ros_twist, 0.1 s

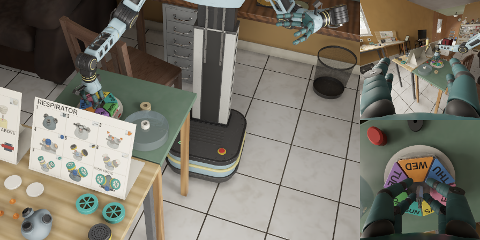R 514 -401 70, 0 0 -100, -39 -92 0, 25, tips 19 -20 131, 19 20 131, -19 13 132, -19 -14 133. L 289 351 441, 58 -81 -7, -81 -58 -2, 112, tips 19 66 131, 19 -66 131, -19 -66 131, -19 66 131. Base. Camera 1819 370 1451, -67 -20 -71, -28 96 0

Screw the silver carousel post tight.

right_twist: {linear: {x: -0.004, y: -0.013, z: -0.002}, angular: {x: 0.00, y: 0.00, z: -0.72}}
right_gripper: {position: 0.025}
right_thumb: {thumb_x: 0.000, thumb_y: 0.000, thumb_z: 0.000}
right_index: {index_x: 0.000, index_y: 0.000, index_z: 0.000}
right_middle: {middle_x: 0.000, middle_y: 0.000, middle_z: 0.000}
right_ring: {ring_x: 0.000, ring_y: 0.000, ring_z: 0.000}
left_twist: {linear: {x: 0.000, y: 0.000, z: 0.000}, angular: {x: 0.00, y: 0.00, z: 0.00}}
left_gripper: {position: 0.112}
left_thumb: {thumb_x: 0.000, thumb_y: 0.000, thumb_z: 0.000}
left_index: {index_x: 0.000, index_y: 0.000, index_z: 0.000}
left_middle: {middle_x: 0.000, middle_y: 0.000, middle_z: 0.000}
left_ring: {ring_x: 0.000, ring_y: 0.000, ring_z: 0.000}
cmd_vel: {linear: {x: 0.000, y: 0.000}, angular: {z: 0.00}}
